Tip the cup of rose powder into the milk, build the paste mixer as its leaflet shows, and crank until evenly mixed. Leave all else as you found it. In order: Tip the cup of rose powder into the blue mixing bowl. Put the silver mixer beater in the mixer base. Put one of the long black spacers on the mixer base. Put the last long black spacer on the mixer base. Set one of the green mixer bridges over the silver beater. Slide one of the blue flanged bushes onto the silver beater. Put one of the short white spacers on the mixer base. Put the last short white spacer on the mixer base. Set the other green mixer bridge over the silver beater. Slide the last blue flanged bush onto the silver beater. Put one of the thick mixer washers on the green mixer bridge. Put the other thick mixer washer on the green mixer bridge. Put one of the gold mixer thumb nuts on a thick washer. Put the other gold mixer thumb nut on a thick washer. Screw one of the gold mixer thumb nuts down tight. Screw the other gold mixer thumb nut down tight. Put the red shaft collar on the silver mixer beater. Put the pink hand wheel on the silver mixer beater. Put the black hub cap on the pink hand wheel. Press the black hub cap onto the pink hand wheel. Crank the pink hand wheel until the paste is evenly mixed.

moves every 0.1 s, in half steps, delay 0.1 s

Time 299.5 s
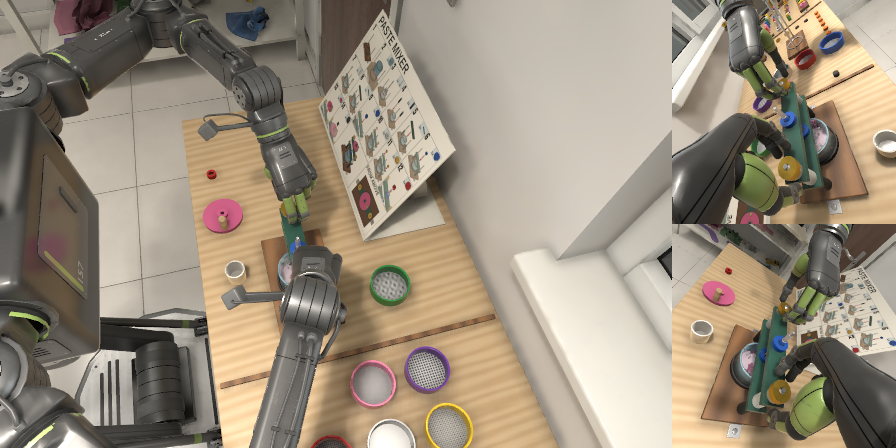C558 R491686336500600504503496600044t513518624i524576626m506577625r490542560l478540554e472642238 L481685378503600497449504586044t515483624i523424625m506423625r490459561l478460555e417642456

Rr500500504l500500502 Lt500499500r500500502l500500503
R498496499t501500500m500499500r500500502 L498496499m500502500l500500502
R498486499r500500502l501500502 L496486499r500500502
R499476498r500500502 L496474501r500501504l500501502
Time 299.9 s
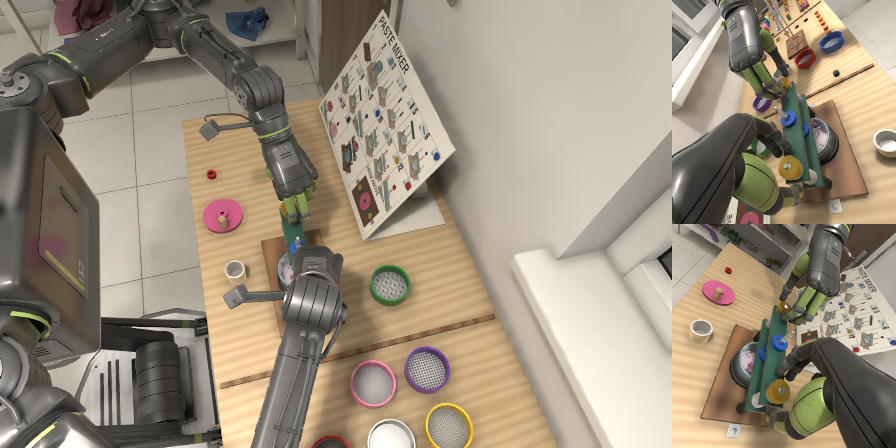C558 R491685336500600504503496600043t515518624i523576626m507576625r490541564l478540557e472642238 L481684378503600497449504586042t515482624i524425625m506424625r490459563l479460558e417642456

R499464487498504499500r500500502l500500502 L487464511t500494499i500503499m500503499r500501502l500500501
R503458472498510499500r500499501l500500502 L475458522500498500500t500497500i500503500m500503500r500501502
R509468451500516500500r500499501 L456466540500494500500t500493499i500504500m500503500r499500500l501500499
R515480429498522501500 L438480556500492500500t500501500i500499500m500499500r500500501l501500500e420484535
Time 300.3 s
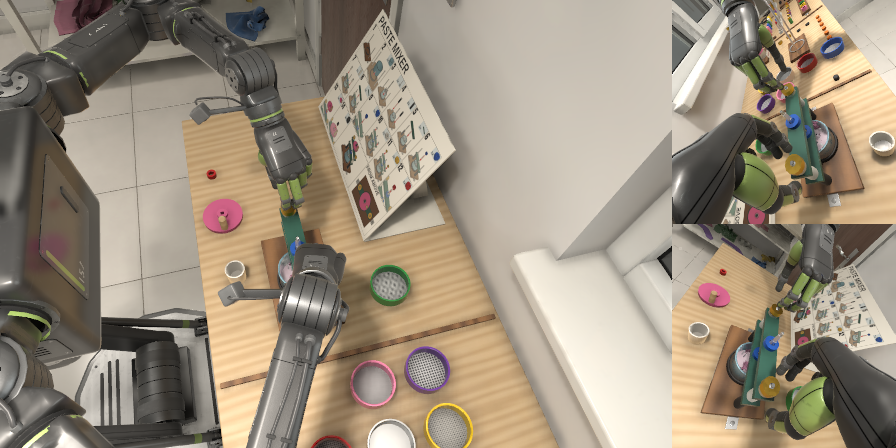C558 R493678329500600504510496599043t515518624i523576626m507576625r490540566l478539559e469639233 L476676383503600497448504585035t515477624i524428625m506427625r490460566l479461559e411638460

R519492412498528501500 L427494565500492500500t500501500i500499500m500500501
R519498406498530499500 L426500569500492500500i500499500
R519502404498530501500 L425508571502492501500m500501500
R521500404498530501500 L426520569501492502500
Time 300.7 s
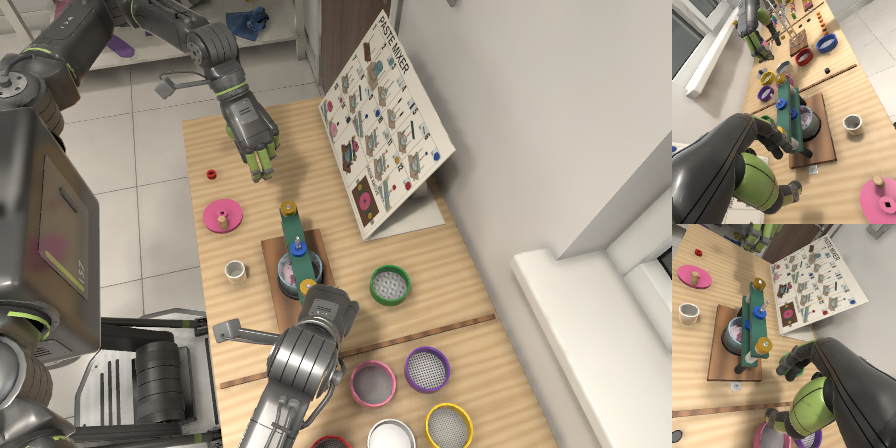C558 R496677312500600502529498596043t515518624i523576626m507576625r490540566l478539559e459638222 L461676397504600498443504582036t515478624i524427625m506427626r490460566l479461559e393637465

R522500411498528501500 L431534564499492502500
R519502422496524499500 L436548562500492500500
R511500443496518499500 L441562557500492500500
R507498465498512499500 L445570552499492502500
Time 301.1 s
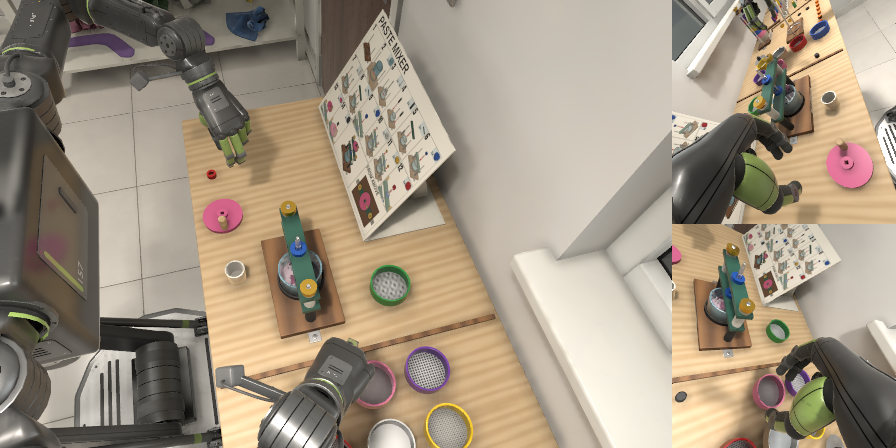C558 R501677292500600500549500587043t515518624i523576626m507576625r490540566l478539559e444637212 L445687412504600498437504578036t515478624i524427625m506428625r490460566l479461559e362635465

R504500485 L450576549499490502500
L455578546500490500500
R500498500 L458576543502492501500e462494488
R500498500e501498498 L461568537502494501500
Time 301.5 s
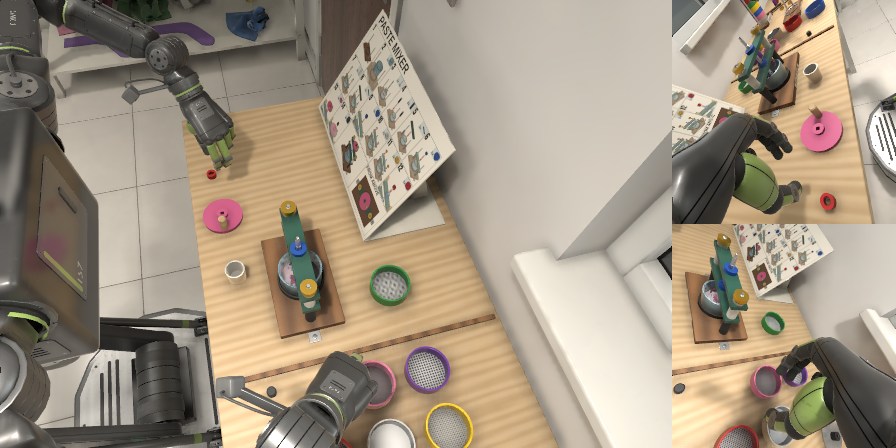C558 R501677290500600500551500586043t515518624i523576626m507576625r490540566l478539559e443637211 L435703422503600498433504574036t515478624i524427625m506428625r490460566l479461559e352633462

Re500496500 L472550528500494500500
L481532516
L492514506
L498502501
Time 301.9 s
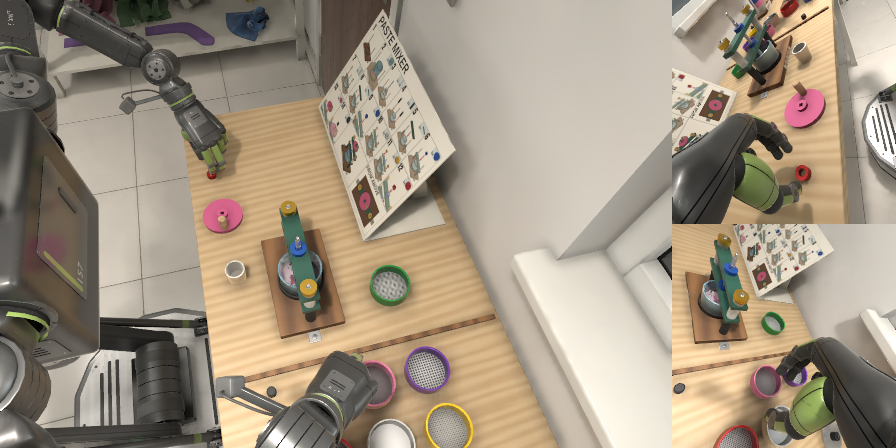C558 R501677290500600500551500586043t515518624i523576626m507576625r490540566l478539559e443636211 L430713427503600498430504572036t515478624i524427625m506428625r490460566l479461559e348632461

hold
hold
hold
hold
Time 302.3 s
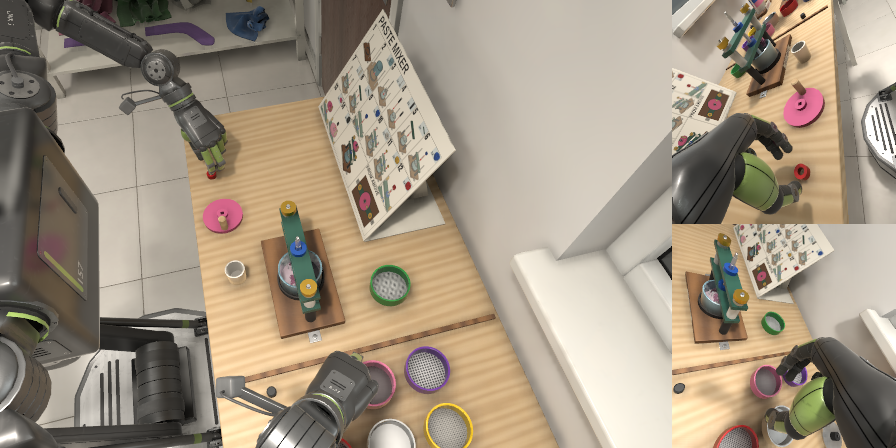C558 R502677290500600500551500586043t515518624i523576626m507576625r490540566l478539559e443636211 L430713427503600498430504572036t515478624i524427625m506428625r490460566l479461559e348632461

R500500500
hold
hold
hold
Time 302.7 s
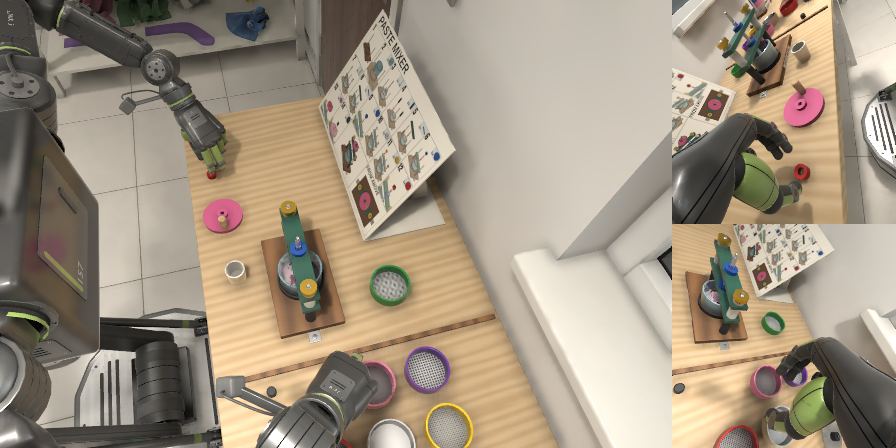C558 R502677290500600500551500586043t515518624i523576626m507576625r490540566l478539559e443636211 L430713427503600498430503572036t515478624i524427625m506428625r490460566l479461559e348632461

L500506500
L501512498
L501520498
L501528498
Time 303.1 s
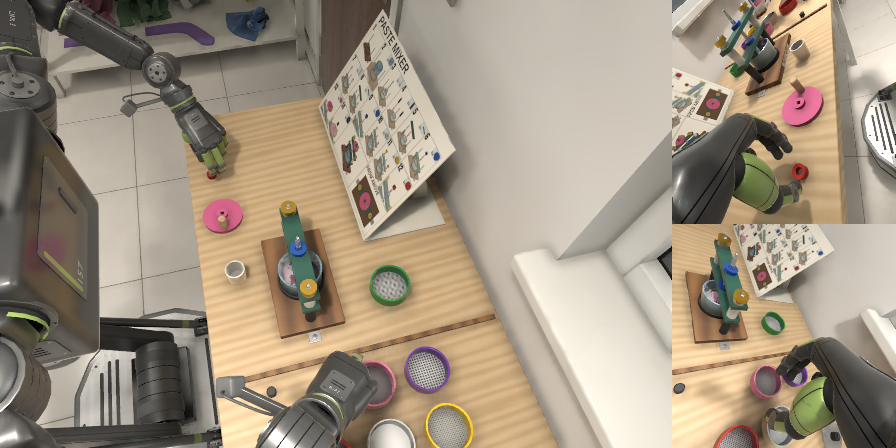C558 R502677290500600500551500586043t515518624i523576626m507576625r490540566l478539559e443636211 L430716427503600498430503572036t515478624i524427625m506428625r490460566l479461559e350633462

L500528500
L500522500
L500514500
R500498500 L501508498
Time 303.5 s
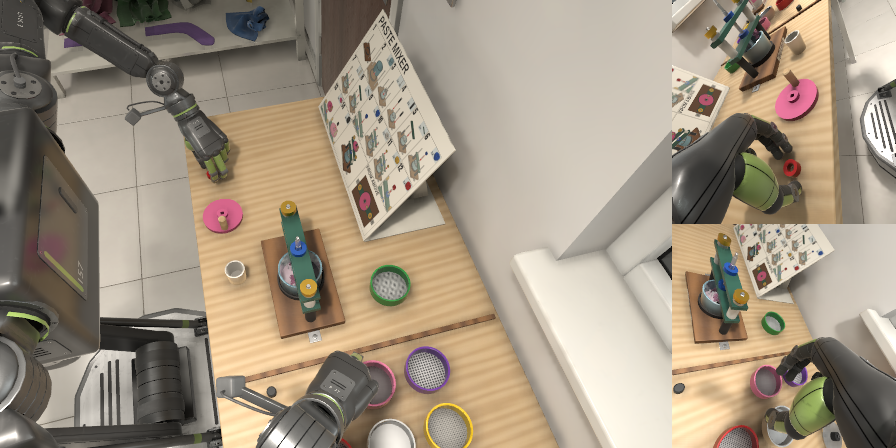C558 R502677290500600500551500586043t515518624i523576626m507576625r490540566l478539559e443636211 L430721427503600498430504572036t515478624i524427625m506428625r490460566l479461559e352634463

hold
hold
hold
Lt500489500i500511500m500512500
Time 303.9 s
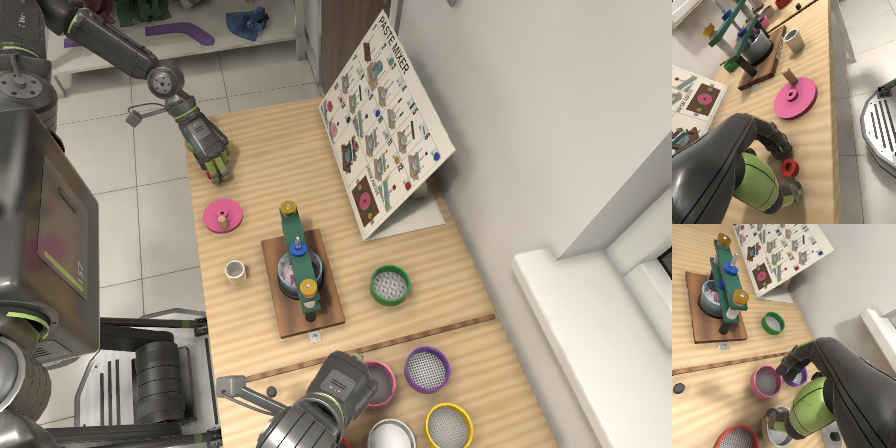C558 R502677290500600500551500586043t515518624i523576626m507576625r490540566l478539559e443636211 L430721426503600498430503572036t515478624i524427625m506428625r490460566l479461559e353634463

hold
Lt500489500i500511500m500511500
Lt500498499i500502499m500501499r500500499
Lt500494498i499502499m500502498r500500497l500500498
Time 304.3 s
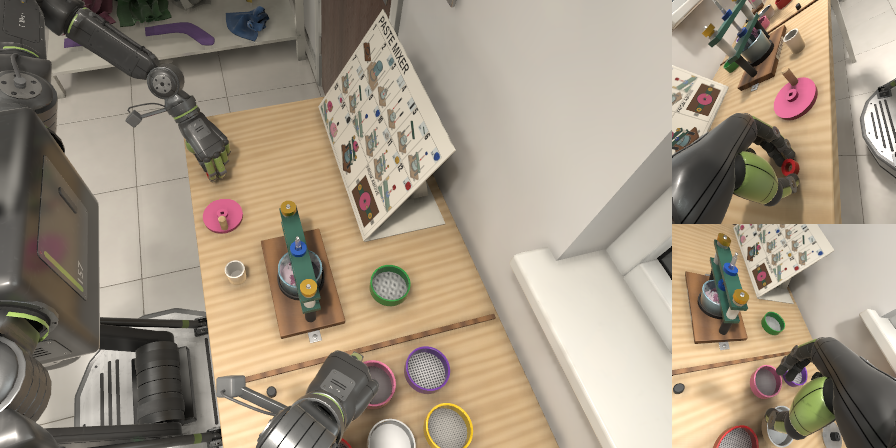C558 R502677290500600500551500586043t515518624i523576626m507576625r490540566l478539559e443636211 L430721426503600498430504572016t515469625i524438626m506439626r490460566l479461559e353634463

Lt501493498
Li499503499m500503499r500500497l500500497
Li500504499r500500497
Lt500494498r500500497l501499498
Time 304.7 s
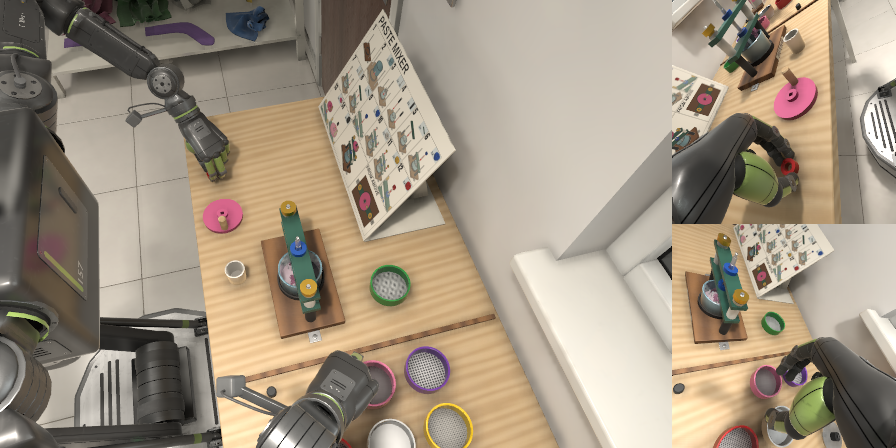C558 R502677290500600500551500586043t515518624i523576626m507576625r490540566l478539559e443636211 L430721426503600498430504572015t516468624i523437625m506439625r491460562l479461556e353634463

Lm500503499r500500497l501499498
Lr500500497l500499498
Rt500499500i500501500m500499500
Rt500493501i499509501m499491497 Lr499499498l500500498
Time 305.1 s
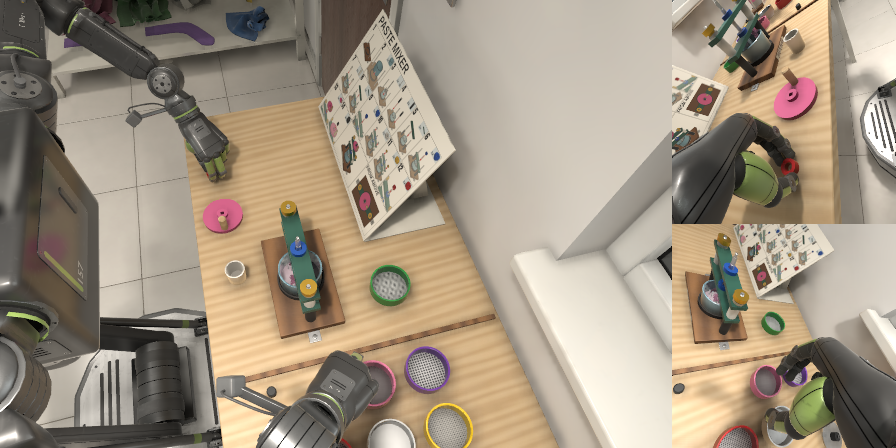C558 R502677290500600500551500586043t515518624i523576626m507576625r490540566l478539559e443636211 L430721426503600498430504572015t515468624i524438625m506439625r491460559l479459554e353634463

Rt500482501i496519501m498475480
Rt500475499i494525498m499470459 Lr500499498l500499498
Rt501478498i494520497m501480460
Ri496511497
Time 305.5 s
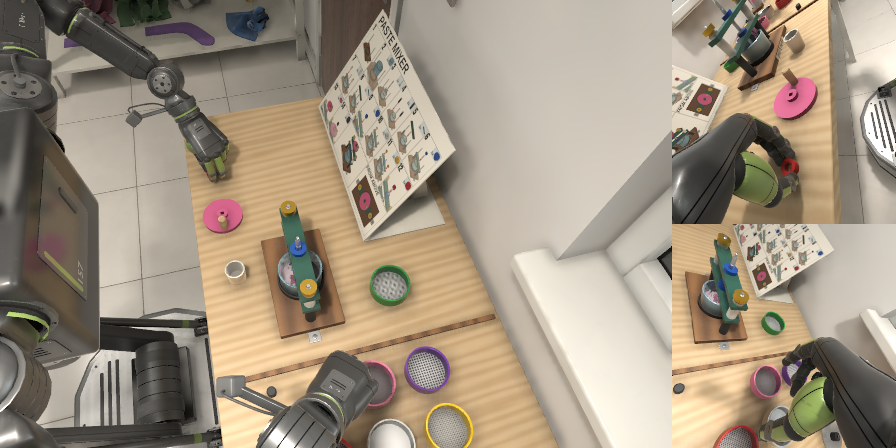C558 R502677290500600500551500586065t515493624i518602625m505544586r490540566l478539559e443636211 L430721426503600498430504572015t515468624i524438625m506439625r490459557l478459552e353634463

Rm501498491 Lr499498499
Rm501500495
Ri499500500m500501496
Rt500499500
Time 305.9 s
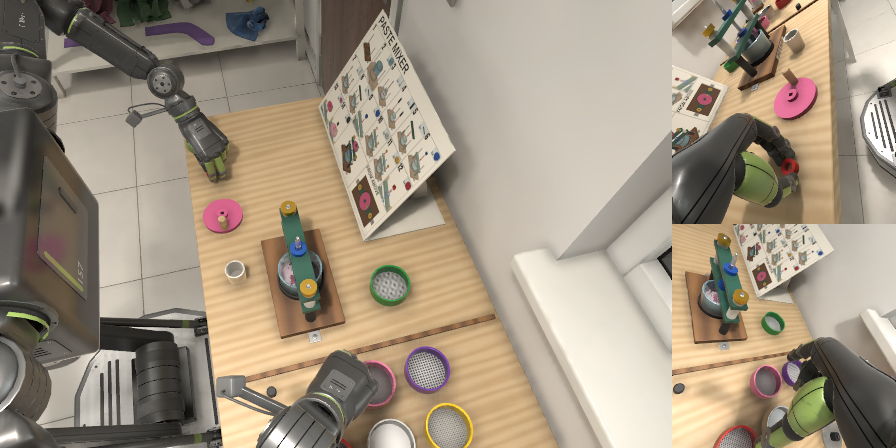C558 R502677290500600500551500586071t515488623i516606623m506543575r490540566l478539559e443636211 L430721426503600498430504572015t515468624i524438625m506439625r490457556l478458551e353634463

hold
hold
L500492500
L501480496
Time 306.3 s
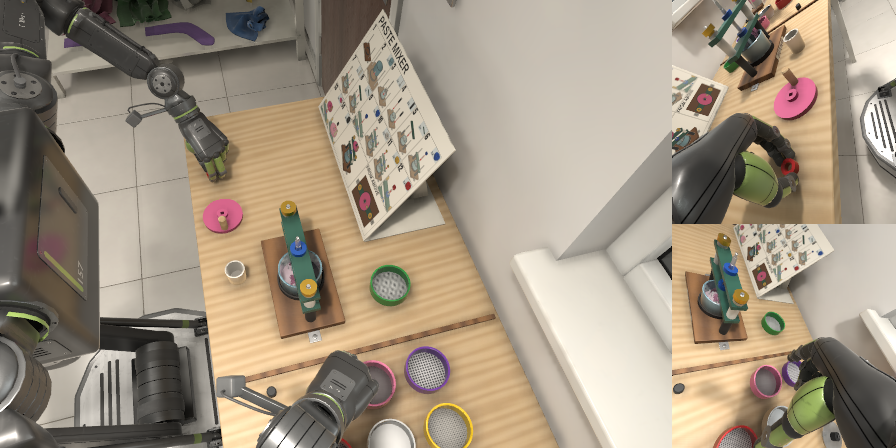C558 R502677290500600500551500586072t515487623i515606624m506544574r490540566l478539559e443636211 L430721426503600498430504572015t515468624i524438625m506439625r490457556l478458551e353634463

L509462488
L518444478
L528428464
L535420455500502500500
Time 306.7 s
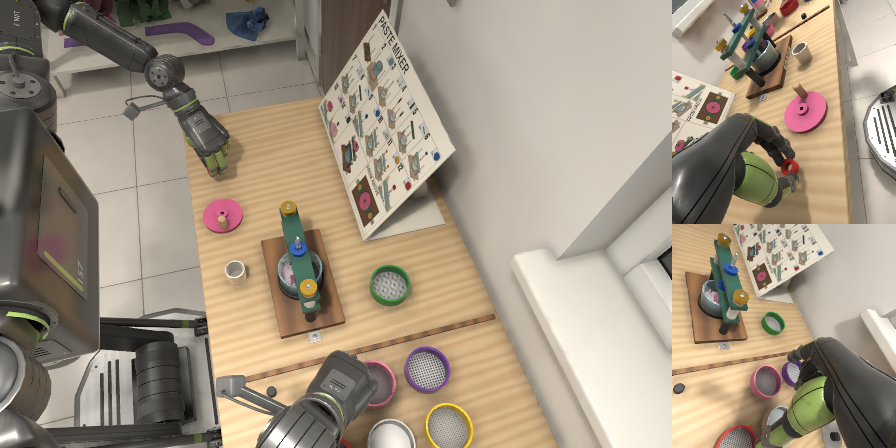C558 R502677290500600500551500586072t515488623i515606624m506544574r490540566l478539559e443636211 L434709422503600498430503571015t515468624i524438625m506439625r490457556l478458551e352633462

L540416451
L542416451500502500500
L544418450500502500500
L547422446
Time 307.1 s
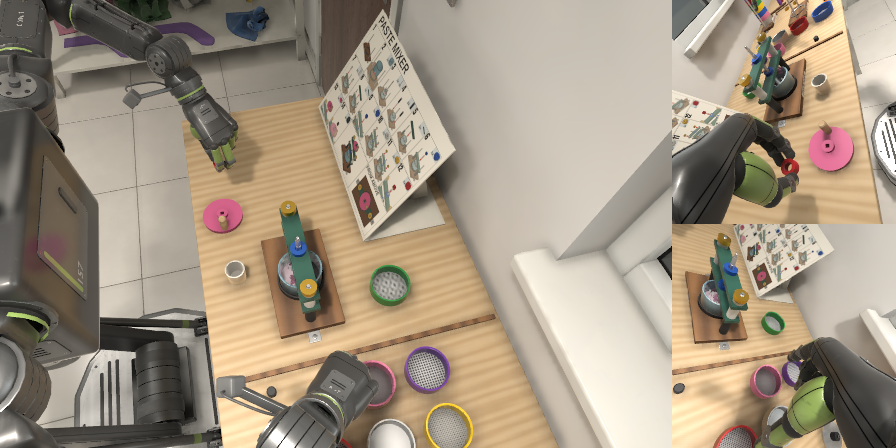C558 R502677290500600500551500586072t515488623i515606624m506544574r490540566l478539559e443636211 L443691411504600499431503573015t515468624i524438625m506439625r490457556l478458551e361635465

L548426443500502500500
L548432436e599502510
L552444431498502499500e609494502
L555456426
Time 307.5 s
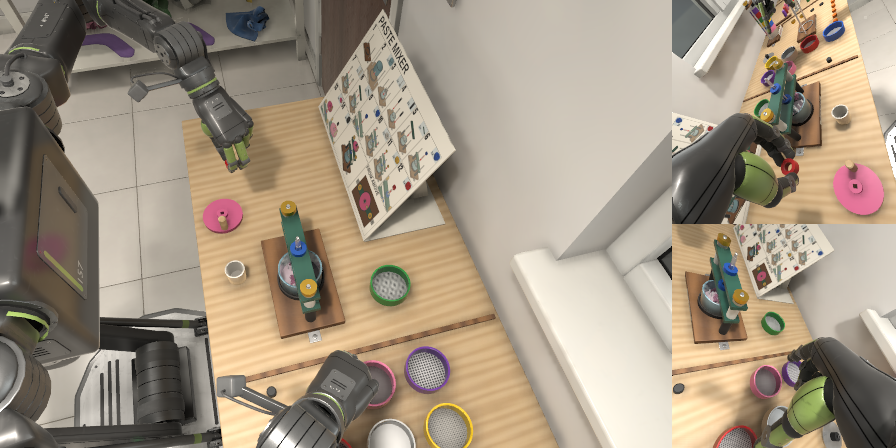C558 R502677290500600500551500586072t515488623i515606624m506544574r490540566l478539559e443636211 L453677399504600499432503573015t515468624i524438625m506439625r490457556l478458551e376637467

L558468422500502500500
L563478419500502500500
L565490420498502499500
L565496420e610496453
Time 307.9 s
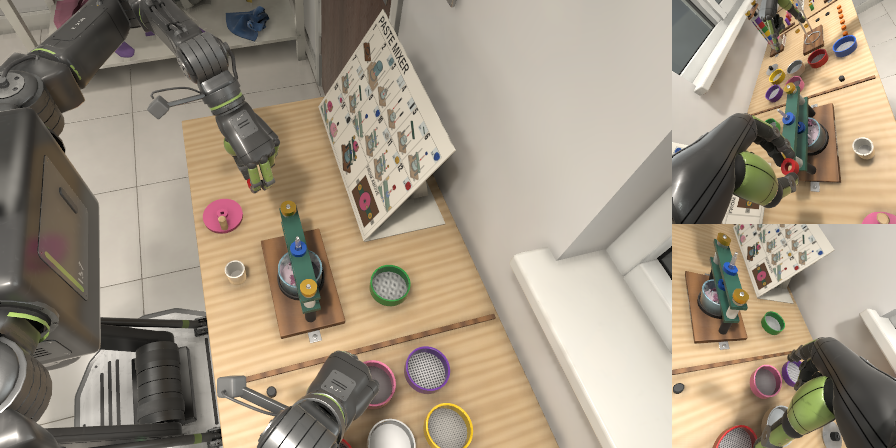C558 R502678290500600500551500586072t515488623i515606624m506544574r490540566l478539559e443636211 L469671379503600498433503574015t515468624i524438625m506439625r490457556l478458551e410636460

L563498419501502498500e602492444
L560498421e590492443
L551504433499502498500
R498498501 L538508450
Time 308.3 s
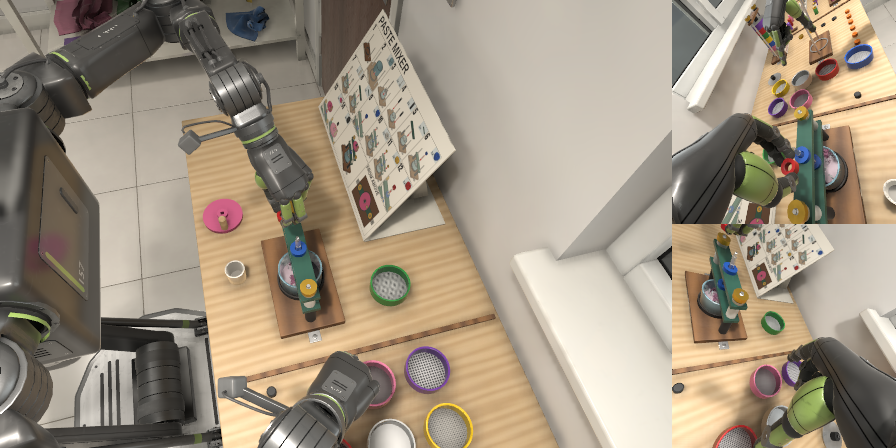C558 R502678290500600500551500586072t515488623i515606624m506544574r490540566l478539559e443636211 L483672362503600498434504575015t515468624i524438625m506439625r490457556l478458551e430634448

L522508473
L509506490
L501504498
hold
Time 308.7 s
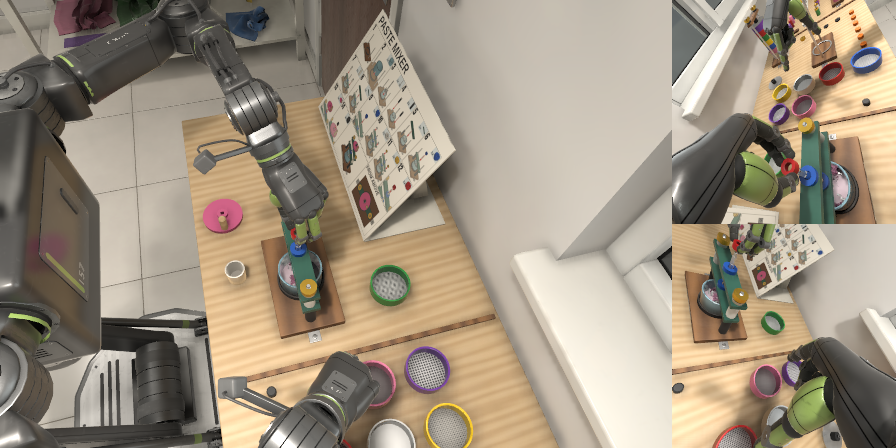C558 R502678290500600500551500586072t515488623i515606624m506544574r490540566l478539559e443636211 L486673358504600498434504575015t515468624i524438625m506439625r490457556l478458551e433635444

hold
L498498501
hold
hold
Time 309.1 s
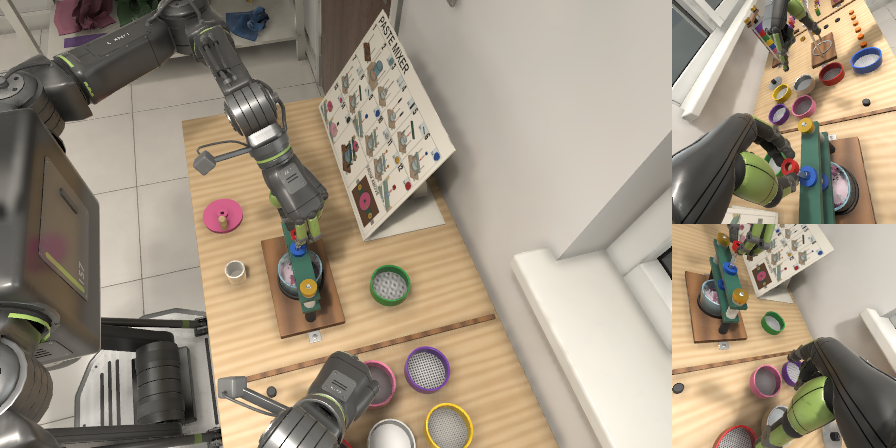C558 R502678290500600500551500586072t515488623i515606624m506544574r490540566l478539559e443636211 L486674357504600498435504575015t515468624i524438625m506439625r490457556l478458551e433636444

L497498503
L497496505
hold
hold
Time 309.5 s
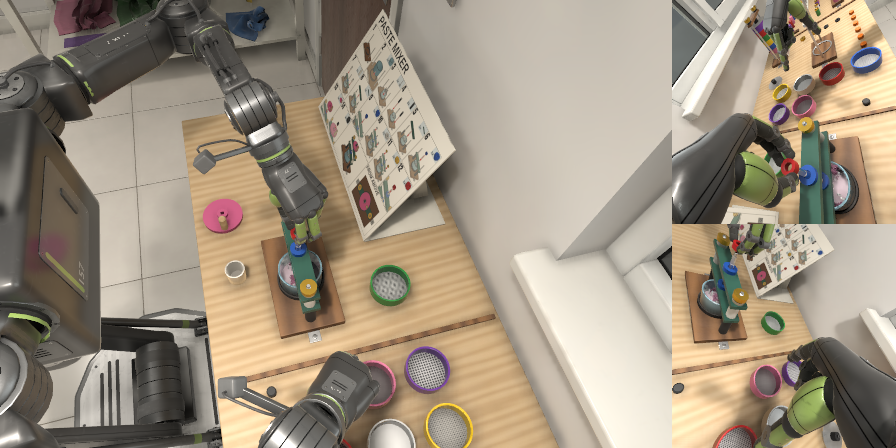C558 R502678290500600500551500586072t515488623i515606624m506544574r490540566l478539559e443636211 L486673358504600498435504575015t515468624i524438625m506439625r490457556l478458551e433636445

hold
L498500501
hold
L498502501498500501500
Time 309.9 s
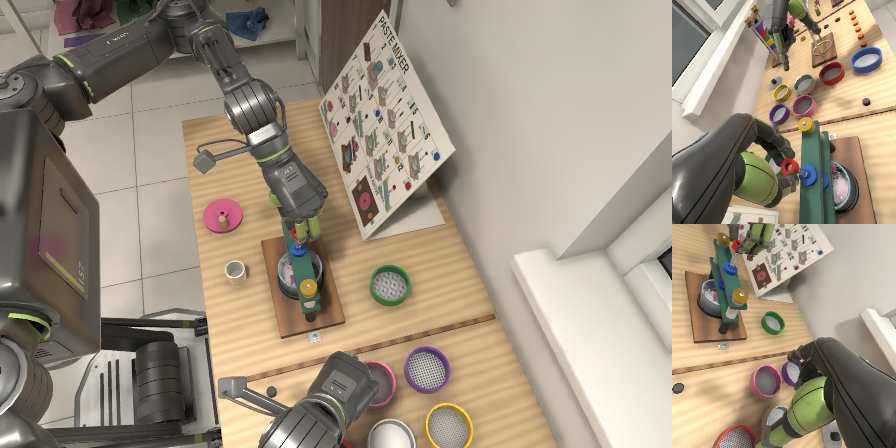C558 R502678290500600500551500586072t515488623i515606624m506544574r490540566l478539559e443636211 L486674358504600498435504575015t515468624i524438625m506439625r490457556l478458551e433636445

L498504501495500503500
L498506501
L497508503
L497512503
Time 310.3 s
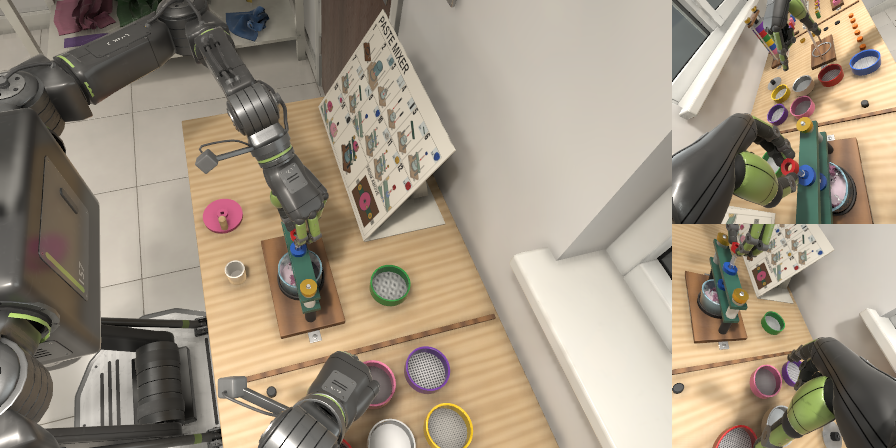C558 R502678290500600500551500586072t515488623i515606624m506544574r490540566l478539559e443636211 L486675358502600495434505575015t515468624i524438625m506439625r490457556l478458551e433637445

L498514501
L498516499
L498516501
L498516501
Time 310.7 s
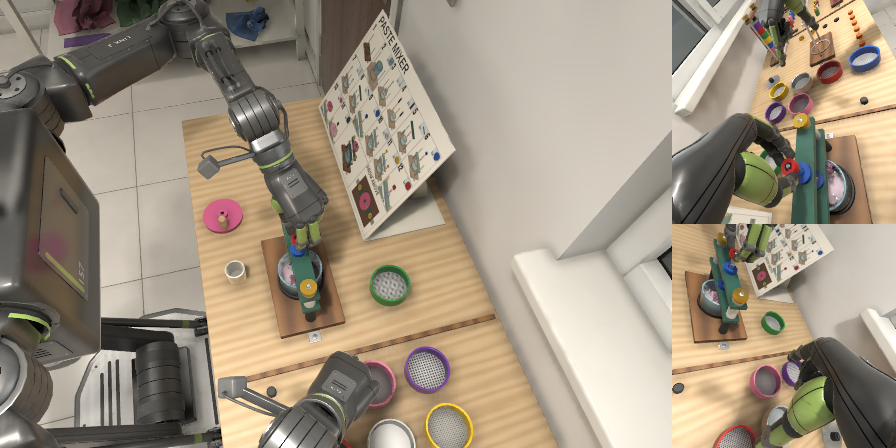C558 R502678290500600500551500586072t515488623i515606624m506544574r490540566l478539559e443636211 L486679358502600495435505575015t515468624i524438625m506439625r490457556l478458551e432639445

L498516501
L498516501
L498516501
L498512501
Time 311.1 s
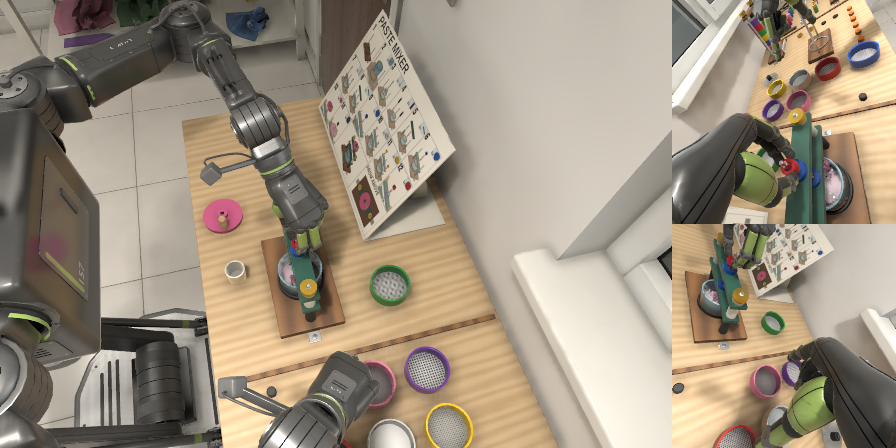C558 R502678290500600500551500586072t515488623i515606624m506544574r490540566l478539559e443636211 L486683358502600496435505575015t515468624i524438625m506439625r490457556l478458551e432641445

L498506501
hold
hold
Li499505499
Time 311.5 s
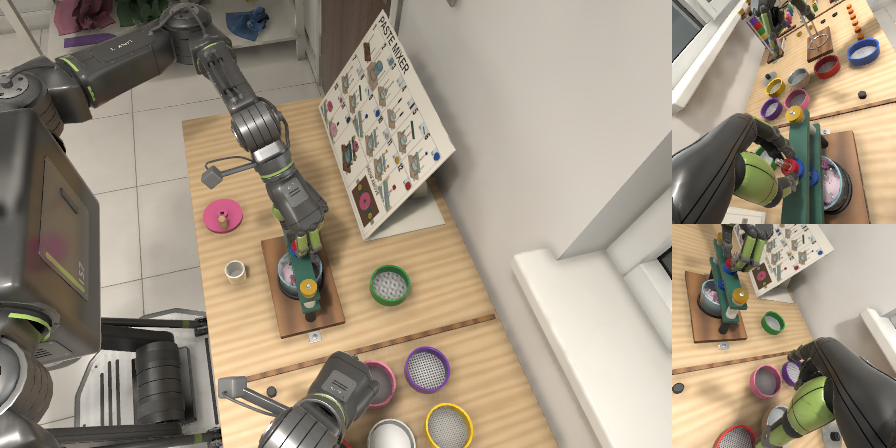C558 R502678290500600500551500586072t515488623i515606624m506544574r490540566l478539559e443636211 L486684358502600496435505575015t515468624i524438625m506439625r490457556l478458551e432642445

hold
hold
hold
hold
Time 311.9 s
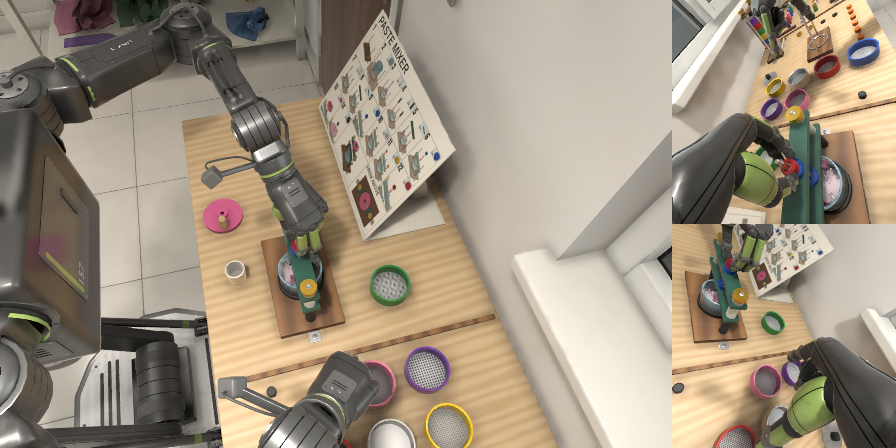C558 R502678290500600500551500586072t515488623i515606624m506544574r490540566l478539559e443636211 L486684358502600496435505575015t515468624i524438625m506439625r490457556l478458551e432642445

Lt500495499i499504499m500502500
Lt500496499i499503499m500501500r500500501
Lr500500502l500501501
hold
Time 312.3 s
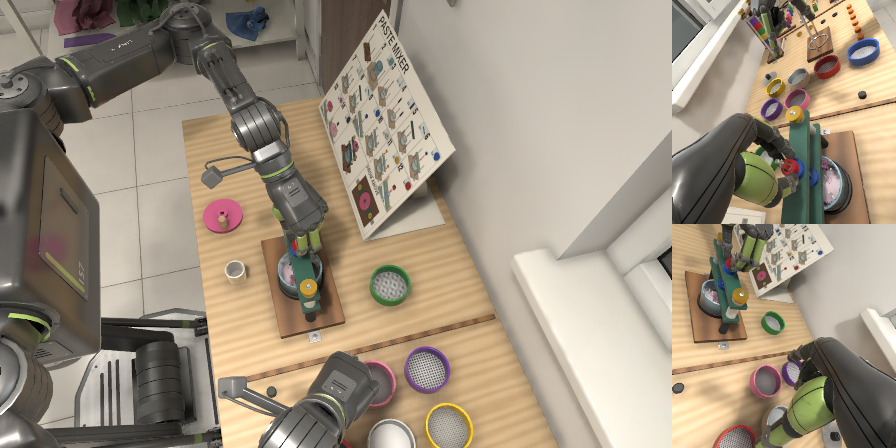C558 R502678290500600500551500586072t515488623i515606624m506544574r490540566l478539559e443636211 L486684358502600496435505575015t515468624i523438625m506438625r490457557l478459552e432642445

hold
hold
hold
hold
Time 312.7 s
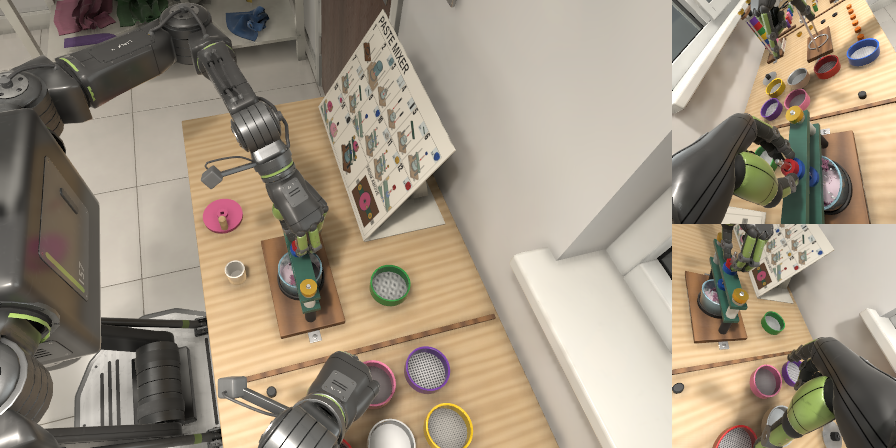C558 R502678290500600500551500586072t515488623i515606624m506544574r490540566l478539559e443636211 L486684358502600496434505575015t515468624i523438625m506438625r490457558l478459552e432642445

hold
hold
hold
hold
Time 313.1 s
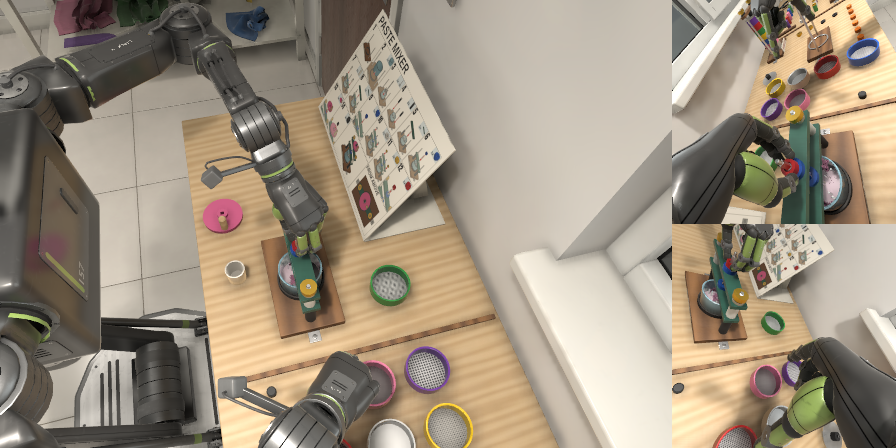C558 R502678290500600500551500586072t515488623i515606624m506544574r490540566l478539559e443636211 L486684358502600496434505575015t515468624i523438625m506438625r490457558l478459552e432642445

hold
hold
hold
hold
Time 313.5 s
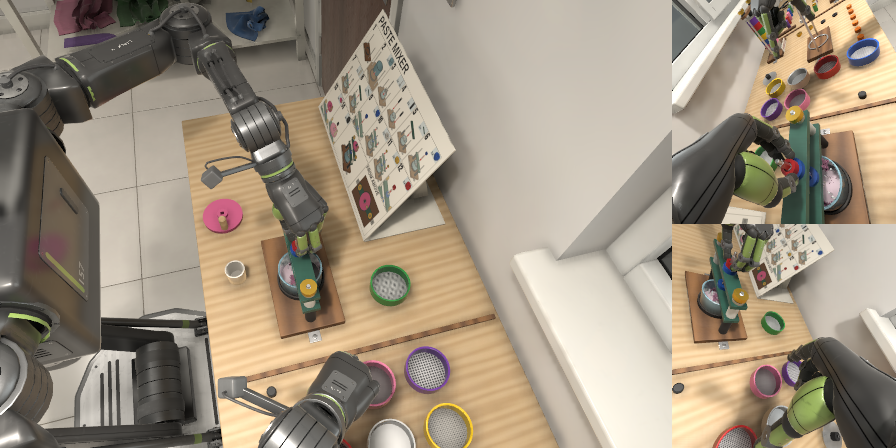C558 R502678290500600500551500586072t515488623i515606624m506544574r490540566l478539559e443636211 L486684358502600496435505575015t515468624i523438625m506438625r490457558l478459552e432642445

hold
hold
hold
hold
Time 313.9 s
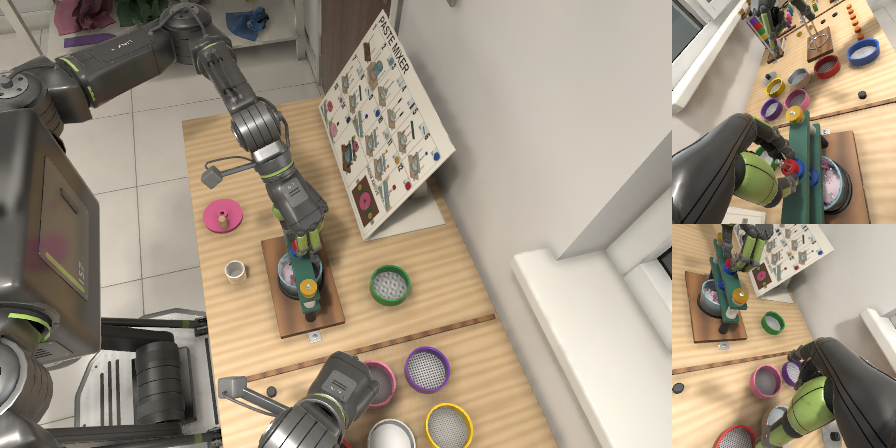C558 R502678290500600500551500586072t515488623i515606624m506544574r490540566l478539559e443636211 L486684358502600496435505575015t515468624i523438625m506438625r490457558l478459552e432642445

hold
hold
hold
hold
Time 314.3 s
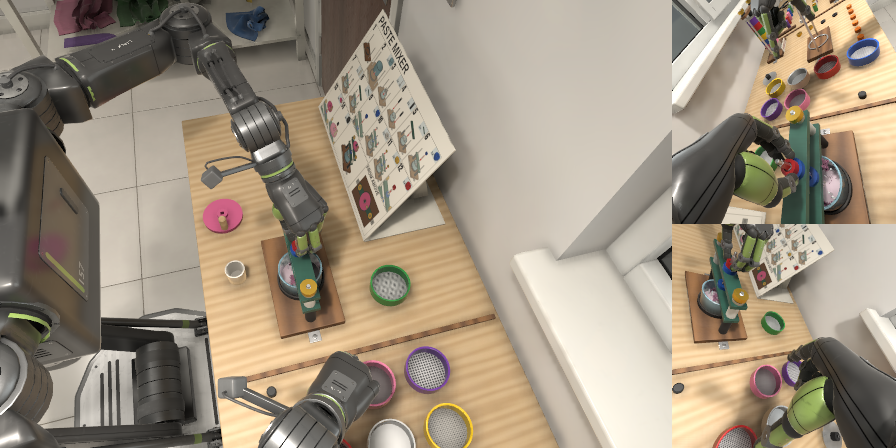C558 R502678290500600500551500586072t515488623i515606624m506544574r490540566l478539559e443636211 L486684358502600496435505575015t515468624i523438625m506438625r490457558l478459552e432642445

hold
hold
Lt501496499m500502499r500501501l501500501
hold
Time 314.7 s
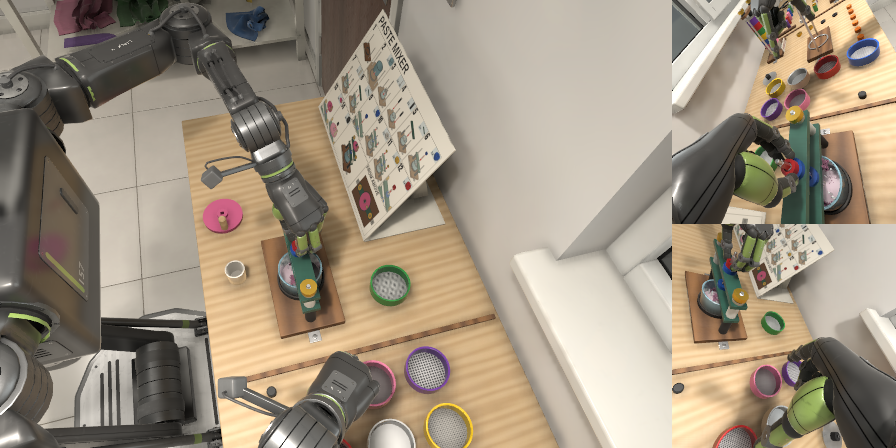C558 R502678290500600500551500586072t515488623i515606624m506544574r490540566l478539559e443636211 L486684358502600496435505575015t515468624i523438625m506438625r490458558l478459553e432642445

hold
hold
hold
hold
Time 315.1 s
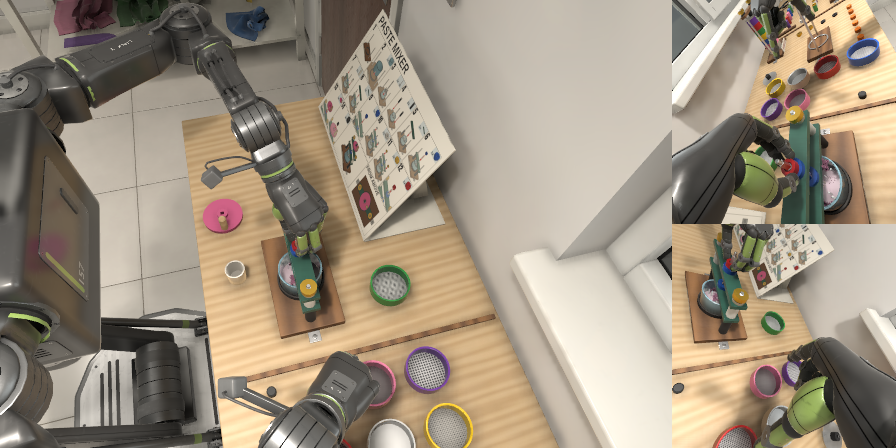C558 R502678290500600500551500586072t515488623i515606624m506544574r490540566l478539559e443636211 L486684358502600496435505575015t515468624i523438625m506438625r490458559l478459553e432642445

hold
hold
hold
hold
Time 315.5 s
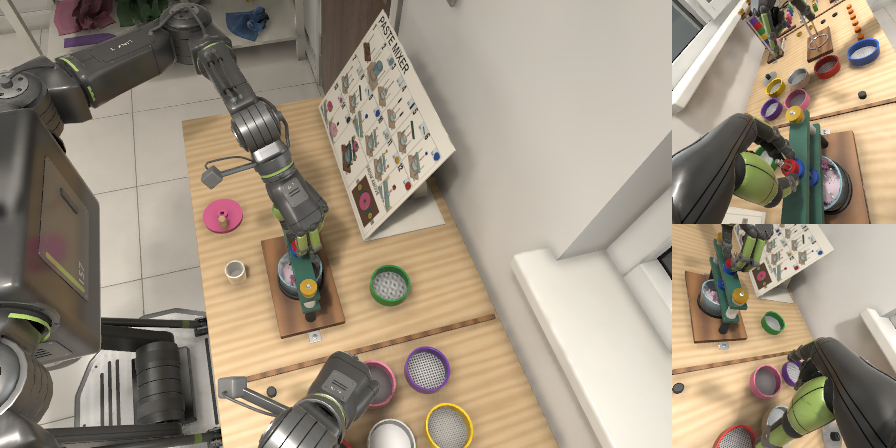C558 R502678290500600500551500586072t515488623i515606624m506544574r490540566l478539559e443636211 L486684358502600496435505575015t515468624i523438625m506438625r490458559l478459553e432642445

hold
hold
hold
hold
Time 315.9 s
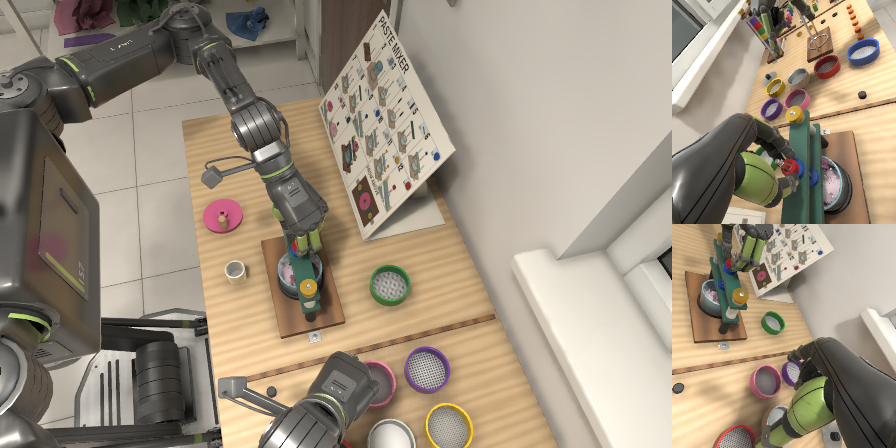C558 R502678290500600500551500586072t515488623i515606624m506544574r490540566l478539559e443636211 L486684358502600496435505575015t515468624i523438625m506438625r490458559l478459553e432642445

hold
hold
hold
hold
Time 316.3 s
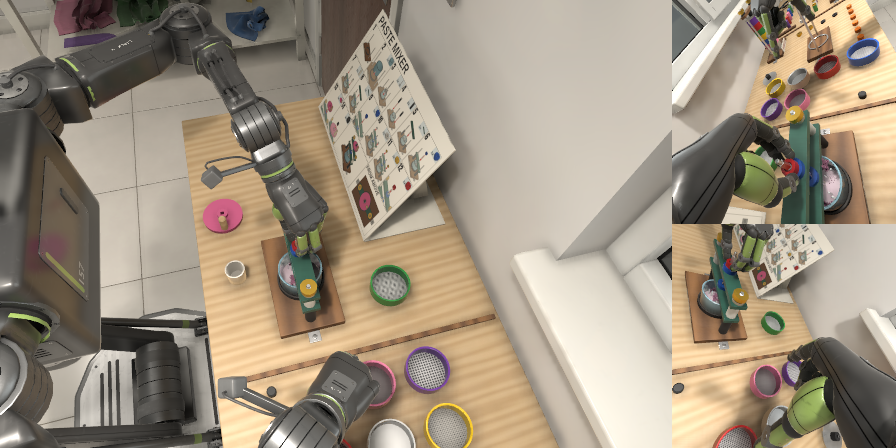C558 R502678290500600500551500586072t515488623i515606624m506544574r490540566l478539559e443636211 L486684358502600496435505575015t515468624i523438625m506438625r490458559l478459553e432642445

hold
hold
hold
hold
